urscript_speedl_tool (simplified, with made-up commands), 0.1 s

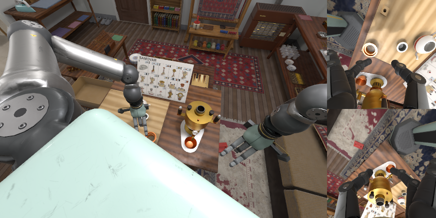R 326 533 157, -1 100 0, -82 -1 -57, 40, tips 0 -30 145, 23 103 129, 0 28 147, -23 102 129. L -128 659 345, 1 100 0, -14 0 99, 46, tips 0 33 145, 23 -101 131, 0 -31 146, -23 -103 129. Base. Head 35 58. Camera 873, 0 85 53, 100 0 0

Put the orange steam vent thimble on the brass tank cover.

right: speedl(in_tool([0.000, 0.000, 0.000, 0.00, 0.00, 0.00]), a=5)
right: rq_move(172)
right: set_thumb([0.000, 0.000, 0.000])
right: set_index([0.000, 0.000, 0.000])
right: set_middle([0.000, 0.000, 0.000])
right: set_ring([0.000, 0.000, 0.000])
left: speedl(in_tool([0.242, 0.051, 0.082, 0.00, 0.00, -0.54]), a=5)
left: rq_move(162)
left: set_thumb([0.000, 0.000, 0.000])
left: set_index([0.000, 0.000, 0.000])
left: set_middle([0.000, 0.000, 0.000])
left: set_ring([0.000, 0.000, 0.000])
set_base([0.000, 0.000, 0.00])
set_head([0.00, 0.00])
